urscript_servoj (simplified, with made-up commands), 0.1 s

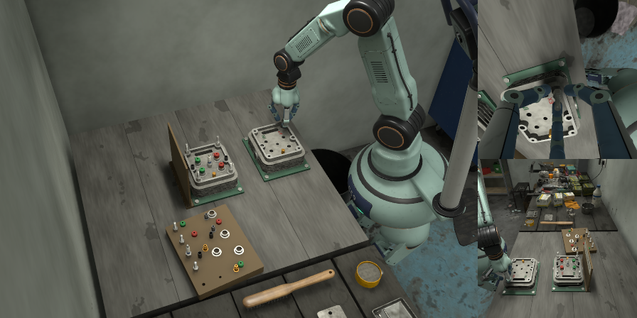R joints 55 11 128 14 36 161, 192 -297 94, 0 1 -100, -68 73 0, 25, tips 0 -21 147, 18 10 146, -18 10 146. Torso joints 238. Base. Camera 791 885 1287, -24 -64 -73, -94 34 1
servoj([0.9630, 0.2005, 2.2390, 0.2435, 0.6243, 2.8021])
rq_move(209)
set_thumb([0.000, -0.021, 0.147])
set_index([0.018, 0.010, 0.146])
set_middle([-0.018, 0.010, 0.146])
set_torso([0.238])
set_base([0.000, 0.000, 0.0000])

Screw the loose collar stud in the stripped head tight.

servoj([0.9621, 0.2012, 2.2377, 0.2404, 0.6261, 2.5129])
set_thumb([0.000, -0.020, 0.147])
set_index([0.019, 0.011, 0.146])
set_middle([-0.019, 0.011, 0.146])
set_base([0.000, 0.000, 0.0001])
